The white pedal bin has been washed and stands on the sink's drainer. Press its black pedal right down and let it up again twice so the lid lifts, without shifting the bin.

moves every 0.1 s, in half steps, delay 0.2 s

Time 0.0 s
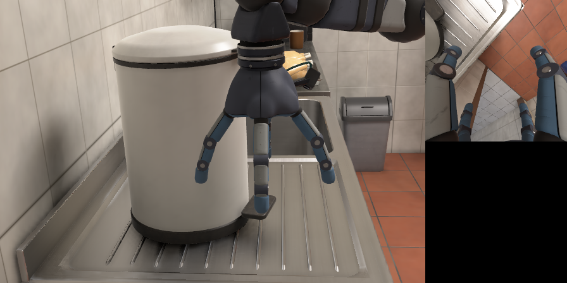C519 R512571418500600500489500401150t500414647i586500647m500586647r414500647e568523452

hold
Rt500508503i496500502m500496502r504500502
Rt500537510i481501507m500481507r519501507
Rt500569507i458503510m499458510r542502510
Rt500591489i447504507m499447508r553503507
Rt500578476i451503502m499451502r549502502
Rt500546478i469502499m500469499r531501499
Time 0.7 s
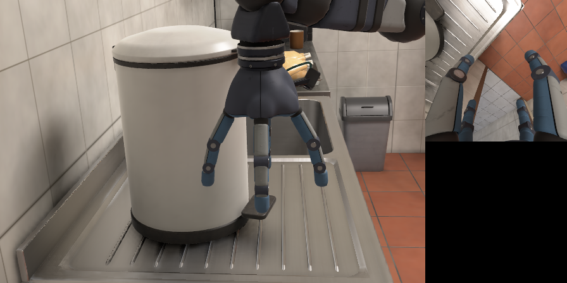C519 R512571418500600500489500401105t500449657i569501653m500569653r431501653e568523452

Ri494501500m500489499r506500500
Ri497500499m500501500r503500499
Rt500499501i495498491m500489491r506499492
Rt500488507i492497474m501489473r508498473
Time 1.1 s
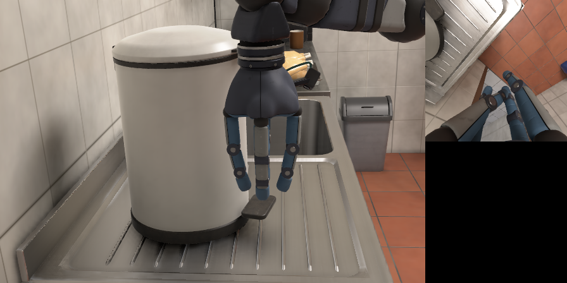C519 R512571418500600500489500401000t500521637i525504656m499529657r475503656e568523452

Rt500484508i499496458m501491457r503498459
Rt500478511i506497463m501498459r495498462
Rt500480510m501495471r491499478
Rt500491503i504500492m500502487
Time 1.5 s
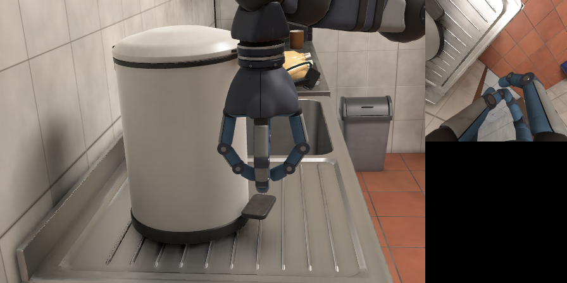C519 R512571418500600500489500401000t500520637i515501632m499528642r486501632e568523452

Rt500497500i503500497m500503495r496500497
Rt500499500
R502502504497500504500i501500499m500500498
R503504510492498511500
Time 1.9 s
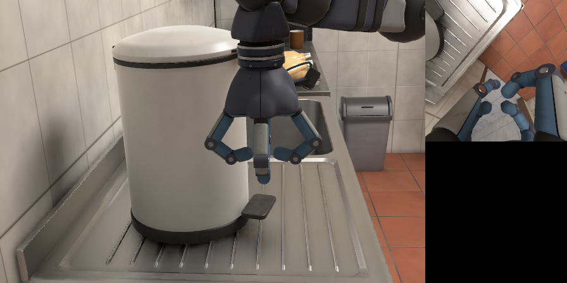C519 R512571418500600500489500401007t500500646i522500609m500523610r478500609e568523452

R506510519487494518500
R506516528486492524500
R510522543485490527500
R513526552486488528500
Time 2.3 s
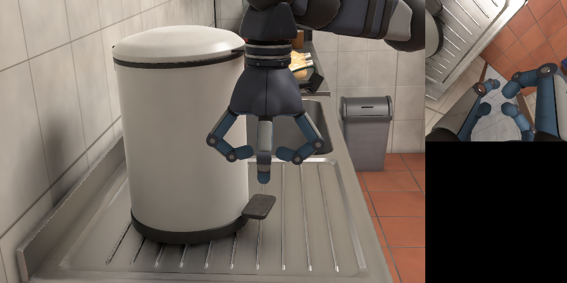C519 R512572420492600494491494401008t500500646i523500608m500523608r477500608e572528456

R516532562491484530500
R514534567497482531500
R515538574503482530500
R517540577508482527500
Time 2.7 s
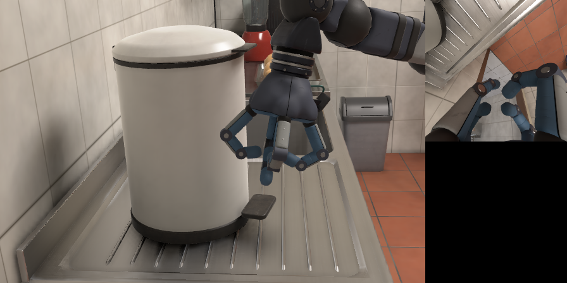C519 R514577430473595483503484401007t500500646i523500608m500523608r477500608e588541467

R515538574513482525500
R512534567516484521500e558512527
R511534565520486519500e550508520
R512536567523486517500
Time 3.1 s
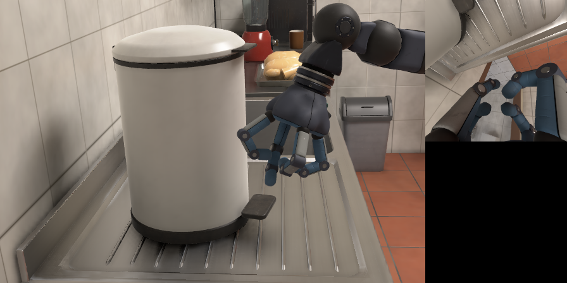C519 R517585446457589483519491402007t500500646i523500608m500523608r477500608e605547478

R513538568527486515500
R511534562530486513500
R511532558532486512500
R510532556533486509500
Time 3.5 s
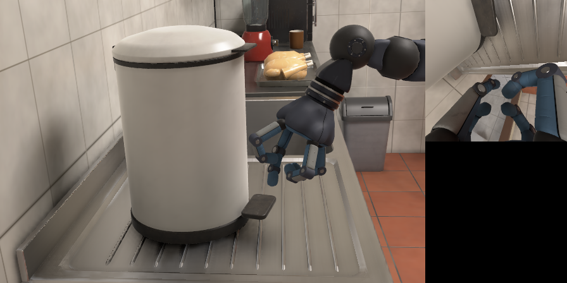C519 R520592460447584492530510405007t500500646i523500608m500523608r477500608e615549482

R511528553531486506500
R509524545527488503500
R507520537523492504500
R505514525517494502500
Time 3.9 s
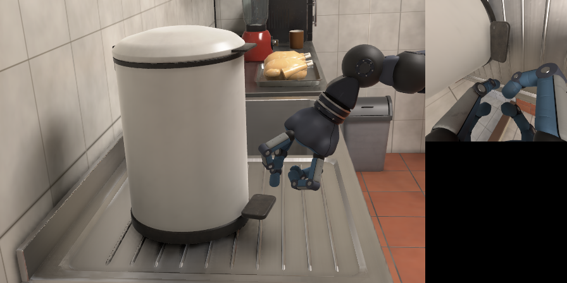C519 R522598473442581505539533414007t500500646i523500608m500523608r477500608e621549485

R503508514512496500500
R501504506507498501500
hold
R500500500
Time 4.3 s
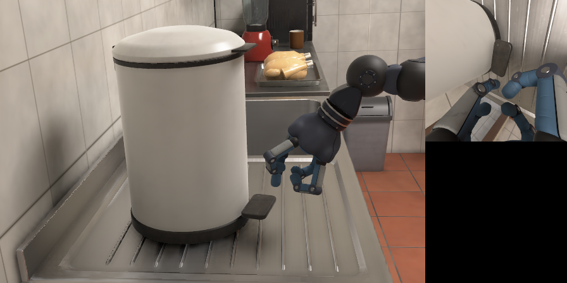C519 R523601479440579512543545422007t500500646i523500608m500523608r477500608e623549486

hold
R495502503
R487510514
R477520524
R472532532
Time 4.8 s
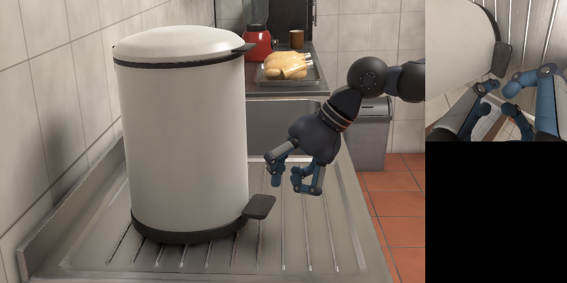C519 R523601480440579513543546422007t500500646i523500608m500523608r477500608e623549485

R474540528
R483542519
R493538508
R499530503
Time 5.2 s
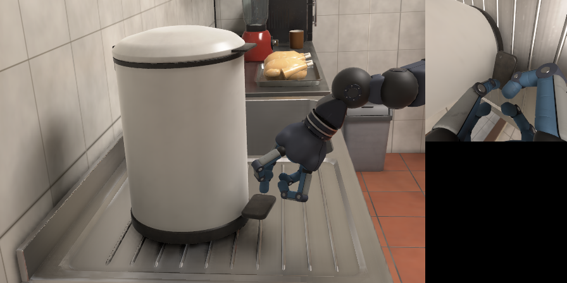C519 R517608485440579513543546422007t500500646i523500608m500523608r477500608e620549484

R503522501
R502522499
R506530499t500500501
R506534499
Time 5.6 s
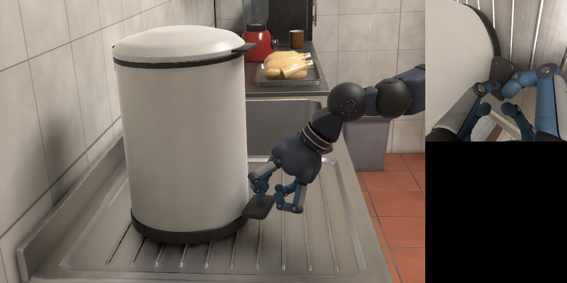C519 R516613487439578513543546422007t500500646i523500608m500523608r477500608e618549484

R506536499
R506536499
R506536499
R506532499
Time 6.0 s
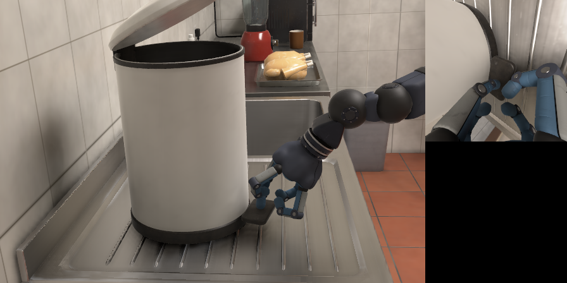C519 R516616487439578513542547422007t500500646i523500608m500523608r477500608e618549484

R506526499
hold
hold
hold
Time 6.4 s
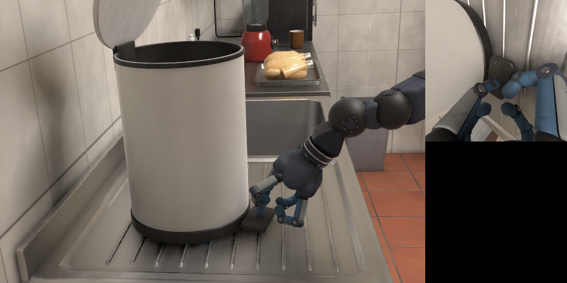C519 R516620486439578513543547422008t500499647i523500608m500523608r477500608e617549484

R504510500
R504504500t500502499
R503498501
R503492501
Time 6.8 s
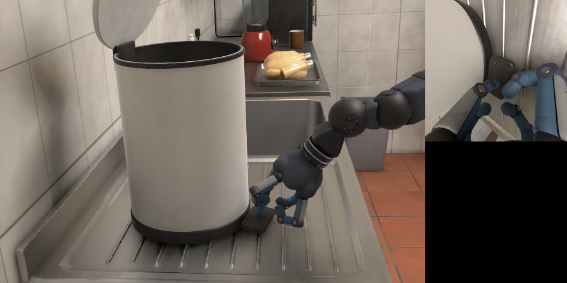C519 R516620486439578513543546423008t500499648i523500608m500523608r477500608e617549484

R501486502t500502499
R500486500
R498488501
R498490501
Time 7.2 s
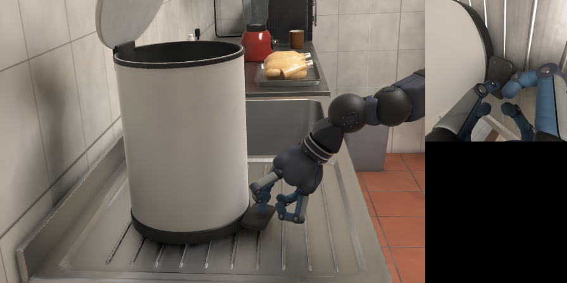C519 R517618486440579513543546422006t500501646i523500608m500523608r477500608e617549484

R498490501
R500490500t500499500
R500490500
R498492501
